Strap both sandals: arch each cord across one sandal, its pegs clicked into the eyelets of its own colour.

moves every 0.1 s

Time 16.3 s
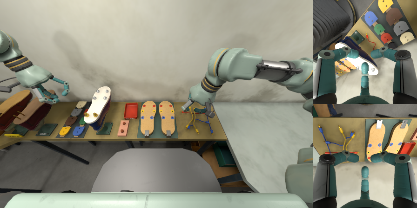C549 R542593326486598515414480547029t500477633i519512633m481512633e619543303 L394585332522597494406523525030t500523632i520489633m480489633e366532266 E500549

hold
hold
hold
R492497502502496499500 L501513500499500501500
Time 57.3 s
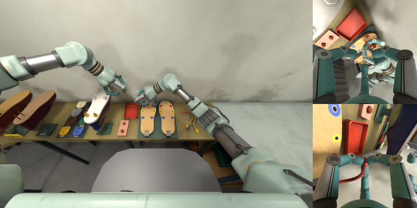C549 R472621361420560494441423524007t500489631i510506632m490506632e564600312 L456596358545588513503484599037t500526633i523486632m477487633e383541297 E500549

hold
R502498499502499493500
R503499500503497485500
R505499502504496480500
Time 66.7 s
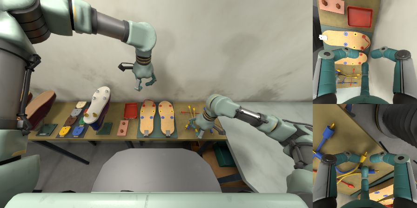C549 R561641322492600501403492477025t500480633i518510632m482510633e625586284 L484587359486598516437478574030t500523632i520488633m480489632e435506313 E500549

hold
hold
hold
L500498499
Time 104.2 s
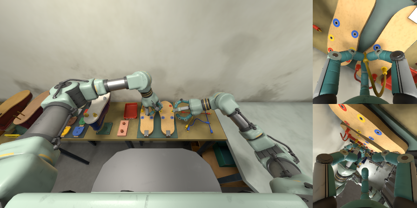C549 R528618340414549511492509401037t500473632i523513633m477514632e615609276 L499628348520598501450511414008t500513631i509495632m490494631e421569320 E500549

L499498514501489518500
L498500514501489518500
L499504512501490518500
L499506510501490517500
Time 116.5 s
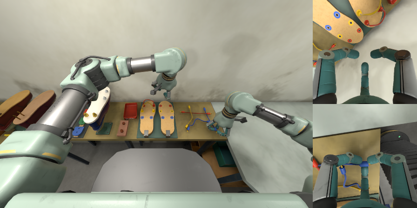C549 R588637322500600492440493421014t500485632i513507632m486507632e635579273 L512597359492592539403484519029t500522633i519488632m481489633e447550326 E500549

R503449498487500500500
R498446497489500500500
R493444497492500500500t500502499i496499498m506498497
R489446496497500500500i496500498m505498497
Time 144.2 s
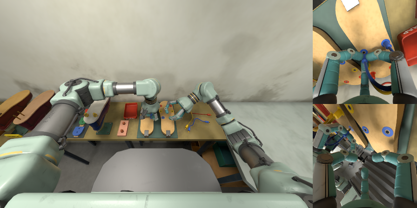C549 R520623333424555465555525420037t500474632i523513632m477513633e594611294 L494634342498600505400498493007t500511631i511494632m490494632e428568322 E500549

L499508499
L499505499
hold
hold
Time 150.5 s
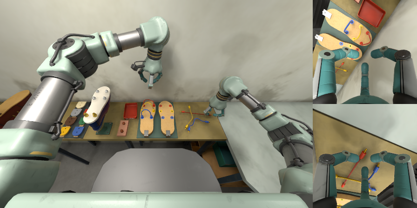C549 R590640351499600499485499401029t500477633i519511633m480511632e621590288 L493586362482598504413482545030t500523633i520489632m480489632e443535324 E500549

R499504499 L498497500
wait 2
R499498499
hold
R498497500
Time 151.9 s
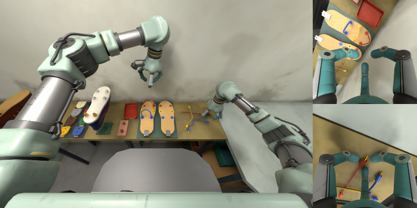C549 R590645352502600499486500401029t500478632i519511632m481511632e619593288 L493586363481598504413481546030t500523633i520489632m480489632e443535324 E500549

hold
Rm499500501
Rt500504501i497498500m502498501
Ri496498500m503498501
Rt500504501
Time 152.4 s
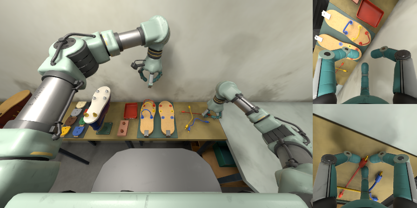C549 R590645352502600500486500401023t500481632i517510632m482510632e619593288 L493586363481598504413482546030t500523633i520489632m480489632e444535324 E500549

Rt500503501i496498501m503498501
Rt500503501i496497501m503498501
Rt500503501m503498501
Rt500503500i496497500m504498500
Rt500499500i499499500m501500500
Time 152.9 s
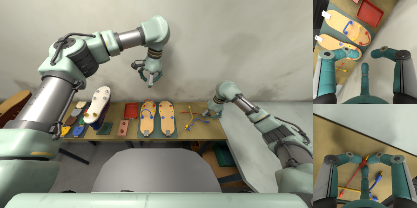C549 R590645352502600500486500401016t500484633i513508633m485509633e619593288 L493586363481598504413481546030t500523633i520489632m480489632e444535324 E500549

Rt500501498i497498497m503498498
Rt500503497i494497495m505497496
Rt500505497i493496495m507496496
Rm506497497
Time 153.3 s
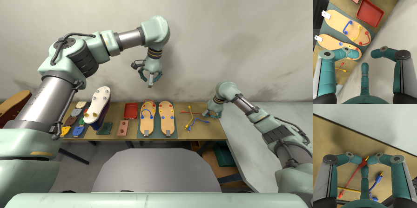C549 R590646352502600499486500401013t500484631i511507631m487508631e619593288 L493586363481598504413482546030t500523633i520489632m480489632e444535324 E500549

Rt500504499i496496498m504497498
hold
Rm502497499
hold
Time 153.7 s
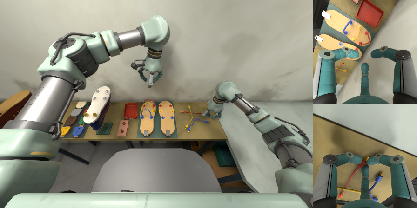C549 R590646352502600500486500401012t500484631i510507631m488507631e619593288 L493586363481598504413481546030t500523633i520489632m480489632e443535324 E500549

R500499498
R501492498500500499500
R504482498500500497500
R510468497500500494500i498495498m501497499
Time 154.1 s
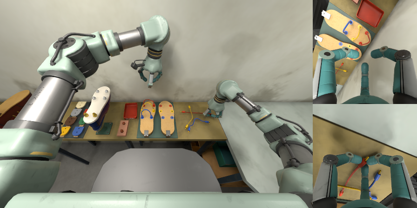C549 R591642351504600500486500401012t500484632i510507631m488507631e620592288 L493586362481598504413481546030t500523633i520489632m480489632e443535324 E500549

R516459496500500491500t500503498i500496499m500498499
R517452495500500490500
R514449495500500491500
R509446494500500493500
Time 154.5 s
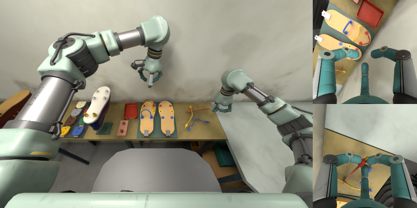C549 R598625350515599500486502401013t500483632i511506632m488507631e624580290 L493586362481598504413481546030t500523633i520489632m480489632e443535324 E500549

R504446494499500495500
R498450493499500499500
R495458492499500503500
R495474493
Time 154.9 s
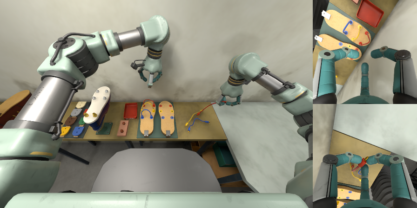C549 R598609348516599499486502401013t500483632i511506631m488507631e627566291 L493586362481598504413482546030t500523633i520489632m480489632e443535324 E500549

R497488496500500502500t500505497m500498500
hold
hold
hold
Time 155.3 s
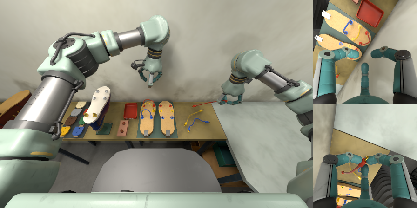C549 R597608347515599499486501401013t500484632i511506632m487507632e628564291 L493586362481598504413481546030t500523633i520489632m480489632e443535324 E500549

hold
hold
hold
hold
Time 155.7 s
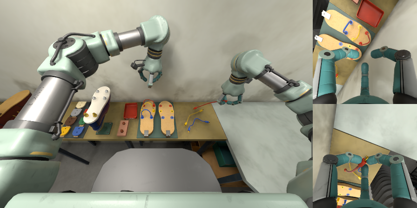C549 R597608347515599499486501401013t500484632i511506632m487507632e628564291 L493586362481598504413482546030t500523633i520489632m480489632e443535324 E500549

hold
hold
hold
hold
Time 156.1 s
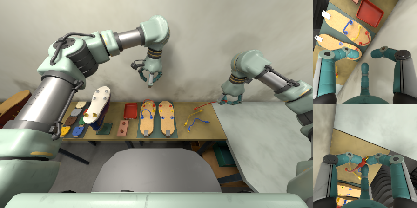C549 R597608347515599499486501401013t500484632i511506632m487507632e628564291 L493586362481598504413481546030t500523633i520489632m480489632e443535324 E500549

hold
hold
R491490499503501503500 L497499499
R481483498506501507500 L496499499
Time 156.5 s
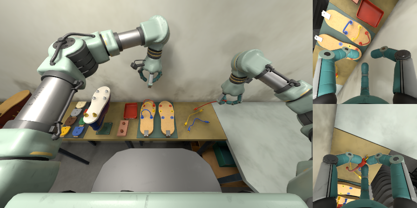C549 R595606347513599501485503401013t500484632i511506632m487507632e628564291 L492586363481598504413481546030t500523633i520489632m480489632e443535324 E500549

R467479498509501510500e498502502 L494499499501499500500
R456481499510501511500e494507506 L494499499501498500500
R448484499510501511500e489510511 L494499499
R444486500510501510500 L495499499
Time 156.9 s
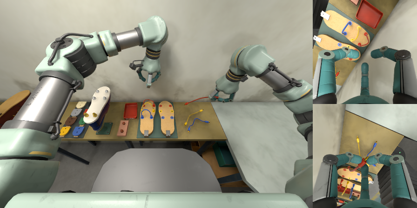C549 R579600348500599513483513402013t500484632i511506632m487507632e627565292 L491586363481598504412481544030t500523633i520489632m480489632e442535324 E500549

R442487500510501510500 L495499499500499500500
R441488500509501510500 L496499499
R441488499509501510500 L496499499501498500500
R442488499509501510500 L496498499
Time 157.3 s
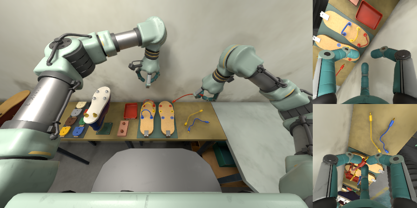C549 R558596348488596525480522405013t500484632i511506632m487507632e620567299 L489586363481598504412481542030t500523633i520489632m480489632e441535324 E500549

R442488499509501510500 L496499499
R442488500509501510500e469513523 L495499499500499500500
R443489500508501509500 L495499499
R445491500508501508500t500505496i500497499m500497499 L495499499500499500500
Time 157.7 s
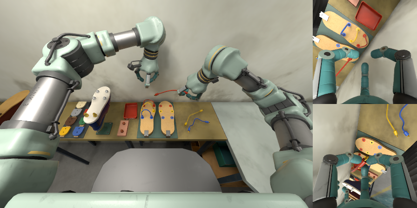C549 R537592349477591535475529408013t500484632i511506632m487507632e610570307 L488586363481598504411481541030t500523633i520489632m480489632e440535324 E500549

R453491499506500506500
R463493499505500505500 L497499499501499500500
R478494498
R490497498
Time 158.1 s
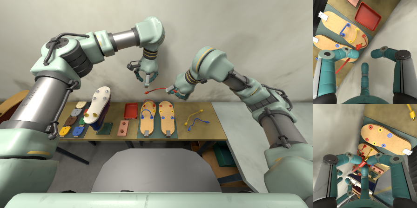C549 R525590349472588540473533409013t500484631i511507632m487507632e602571312 L488586363481598505411480540030t500523633i520489632m480489632e439535323 E500549

L500498498
hold
hold
hold
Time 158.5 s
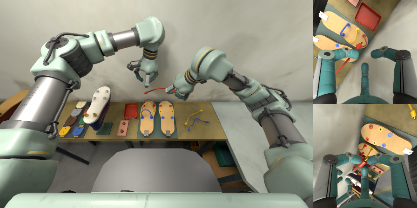C549 R524590349472587540473533409013t500484631i511507632m487507632e601571312 L488586363480598505411480540030t500523633i520489632m480489632e439535323 E500549

hold
hold
hold
hold
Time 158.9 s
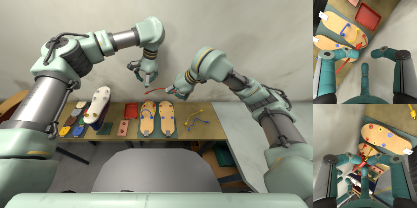C549 R525590349472587540473533409013t500484631i511507632m487507632e601571312 L488586363480598505411480540030t500523633i520489632m480489632e439535323 E500549

hold
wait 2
L497512498499501504500
L496524496497501508500e511518503
L500532493497502509500
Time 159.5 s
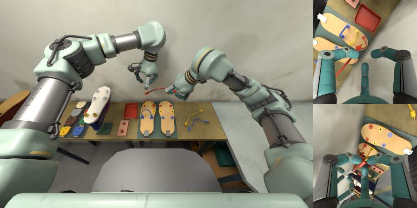C549 R525590349472587540473533409013t500484631i511507632m487507632e601571313 L487590363476597503412477542030t500523633i520489632m480489632e441537324 E500549

L506530491498501507500
L510524491499501504500
L510518491
L507509493
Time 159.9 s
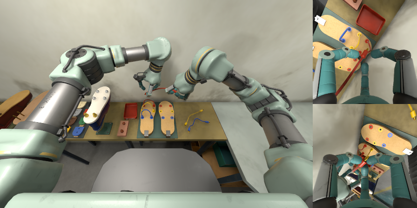C549 R525590349472587540473533409013t500484631i511507632m487507632e601571312 L490600360470595501414472543030t500523633i520489632m480489632e445543325 E500549

R499498499 L502504496
L499500498500500500500
hold
hold
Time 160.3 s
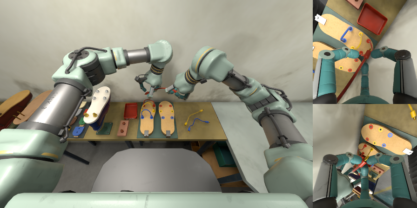C549 R525590349472587540473533409013t500484631i511507632m487507632e601571312 L490602359470595501414472543030t500523633i520489632m480489632e446544325 E500549

L496503500500500499500t500496500i497502500m503502500
L494506501i496502500m504502500
L494506501502501505500t500496500i496502500m504502500
L497502500504502511500t500496500i496503500m504502500
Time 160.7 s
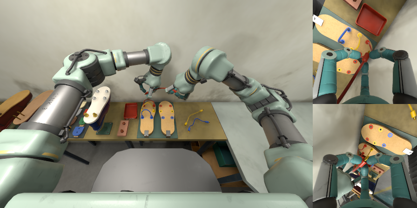C549 R525590349472587540473533409013t500484631i511507632m487507632e601571312 L489604360467594503415469543022t500519633i516490632m483490632e445545325 E500549

L500500498504502510500i496503500m504502500
L500498498t500496500i496503500m504502500
Lt500496500i496502500m504502500
Lt500496500i496502500m504502500
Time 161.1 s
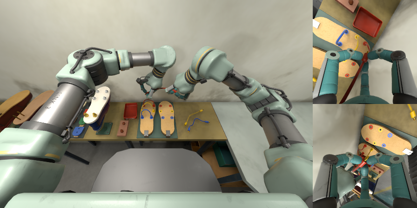C549 R525590349472587540473533409013t500484631i511507632m487507632e601571313 L489604360461592506418462544013t500515633i512493633m487493633e449543325 E500549

Lt500496500i495502500m504503500
L499499499t500498498i496502497m503502497
Lt500492493i488507490m512507490
Lt500486488i482511481m519511482
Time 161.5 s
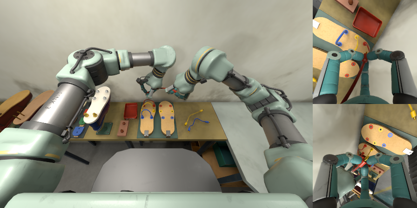C549 R525590349472587540473533409013t500484631i511507632m487507632e601571312 L489604360461592505418462544008t500513632i510495631m489494631e449543325 E500549

Lt500485488i480511481m520511482
Li481511483m519510484
hold
hold
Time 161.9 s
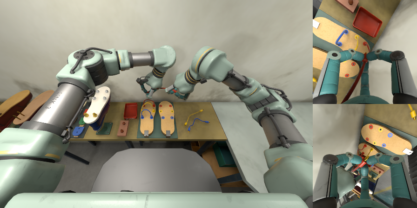C549 R525590349472587540473533409013t500484631i511506631m487507632e601571312 L489604360461592505418462544008t500513632i510495631m490494631e449543325 E500549

hold
hold
R505510505499498505500 L510498500499499496500
R512522512499495511500e508549478 L521498502499498491500
R518534518498493516500e510566467 L533504504499498486500
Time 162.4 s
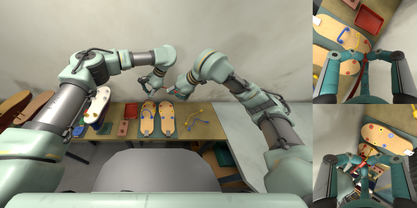C549 R526594351467586538474530408013t500484631i511507632m487507631e604578309 L493604361465593504416466543008t500513632i510495631m490494631e451544325 E500549

R520537520498492518500e507565463 L538513505500498483500
R520539519498493518500e503557464 L539525505500499481500
R517540517498493517500t500504499m500497499e498549467 L536534505501498480500
R512541513499494514500e493542472 L526541506500496480500
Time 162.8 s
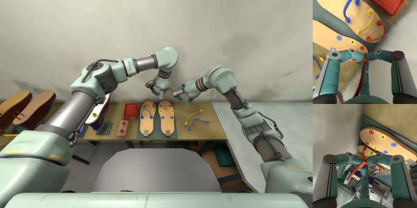C549 R533608358444577531477521405013t500484631i511507632m488507631e605599296 L507612363486599503410486541008t500513632i510496631m490494631e453556325 E500549

R508540509499495512500e490535477 L514544506499494481500
R504535505500496508500 L500542506497493484500
R502528502500498505500 L492535505496493488500
R500516500t500505497 L492521503497495493500
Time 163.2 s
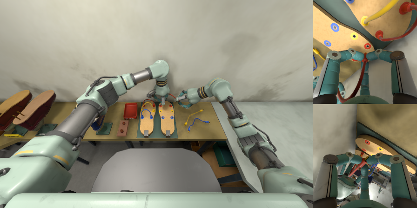C549 R535621361434570526480517404013t500484632i511507632m488507631e603610288 L510627365507600500406506534008t500513632i510496631m490494631e449571323 E500549

hold
R499500499 Lt500485488i480509483
hold
hold
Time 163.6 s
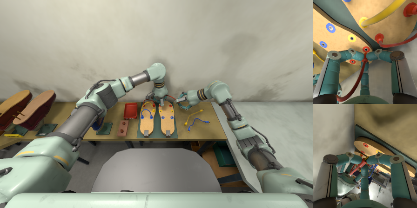C549 R535624361433570527479517404013t500484632i511507632m487507631e602611287 L510630366509600499406509532008t500512632i510495631m490494631e448573323 E500549

hold
hold
L498498498
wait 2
L499498499
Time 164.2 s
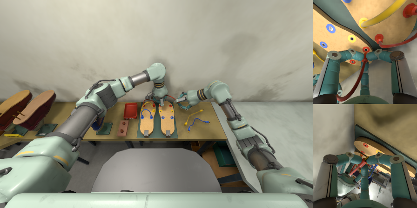C549 R535624361434570527479517404013t500484632i511507632m487507631e602611287 L509630366509600499406509532008t500512632i510495631m490494631e448573323 E500549

hold
L499498499
hold
Rt500505496m499498500
hold
L499501499
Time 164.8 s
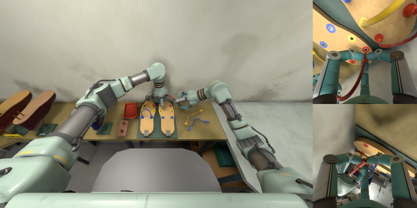C549 R535624361434570527479517404013t500484631i511507632m487507631e602611287 L509630366509600499406509532008t500512632i510495631m490494631e448573323 E500549

L499505499500500502500
L499509498500500503500
L499509498
L499509498m518511485
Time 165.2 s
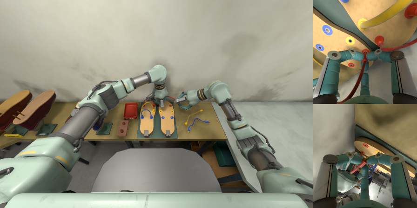C549 R535624361434570527479517404013t500484631i511507632m487507631e602611287 L509633366506600499405507532008t500512632i510495631m490494631e450574323 E500549

L499507499
L499506499
Lt500484489i479511482m520512483
hold
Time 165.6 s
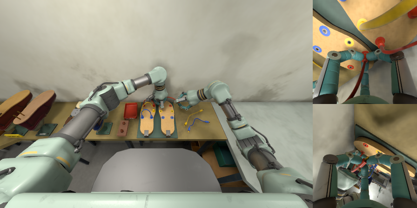C549 R535624361434570527479517404013t500484631i511507632m487507631e602611288 L509635366506600499405506532008t500512632i510495631m489494631e450576323 E500549

hold
hold
L499504499t500484488m521512482
L499508498
L499511498
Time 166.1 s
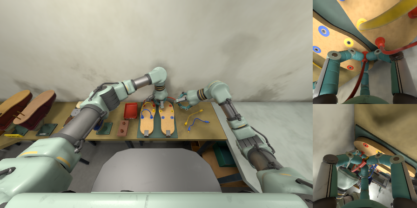C549 R535624361434570527479517404013t500484631i511507632m487507631e602611288 L509636366506600499405506532008t500512632i510495631m490494631e451576323 E500549

L499512499
L499510499
hold
L499505499
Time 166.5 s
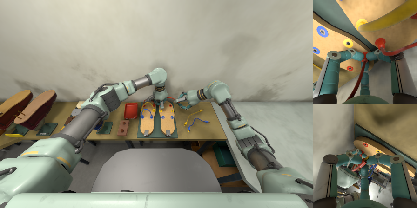C549 R535623362434570527479517404013t500484631i511507632m487507631e602611289 L510636367507600499405506532008t500512632i510495631m490494631e451577323 E500549

L499501499
Rt500504498i499496498m500497499
L499500499
hold
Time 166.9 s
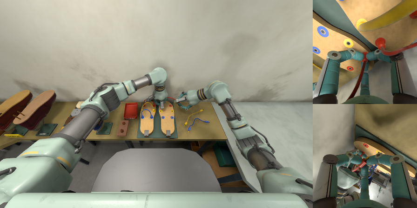C549 R535624361434570527479517404013t500484631i511507631m487507631e602611288 L509636366506600499405506532007t500512632i510495631m490494631e451576322 E500549

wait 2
L499498499
L499497499
hold
L499498499t500483487i478512481m521512481
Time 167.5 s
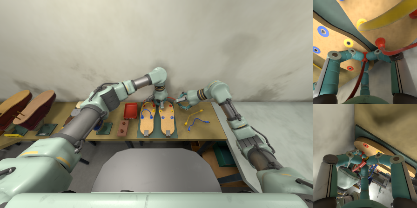C549 R535624361434570527479517404013t500484631i511507631m487507631e602611288 L509636366506600499405506532007t500512633i510495632m490495632e450576322 E500549

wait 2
Lt500485488i480510482m519511483
Lt500495494i491504492m508505492
Lt500506499i504497499m495497499
Lt500511501i510493501m490494501
Lt500512502i511492501m489493502
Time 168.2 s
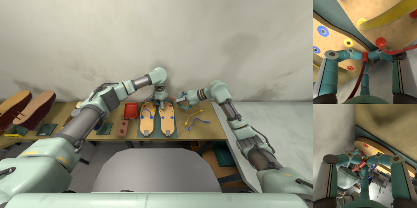C549 R535624361434570527479517404013t500484631i511507631m487507631e602611287 L509636366506600499405507532020t500519633i515492632m485492631e450576322 E500549

Lt500510501m492495502
Lt500506500i503498501m497498501
Lt500504499
L498499498500502500500t500502499i499501500
